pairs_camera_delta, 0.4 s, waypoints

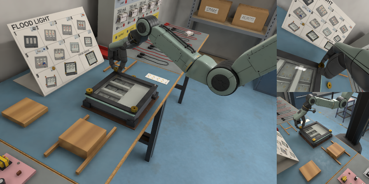R -99 -113 1010, -13 81 57, -75 -45 48, 8, tips 20 38 148, 21 77 150, 8 52 80, -14 50 71. Base. Camera 576, 13 -81 -57

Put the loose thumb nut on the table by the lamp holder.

position x=+1 y=-4 z=-3 rotation rx=-0.1 ry=-0.1 rz=+0.1 grip=-8 thumb thumb_x=+1 thumb_y=+13 thumb_z=-4 index index_x=+2 index_y=-13 index_z=-4 middle middle_x=+0 middle_y=+1 middle_z=-4 ring ring_x=+0 ring_y=+1 ring_z=-3 | base forward=+0 left=+0 turn_left=+0.0
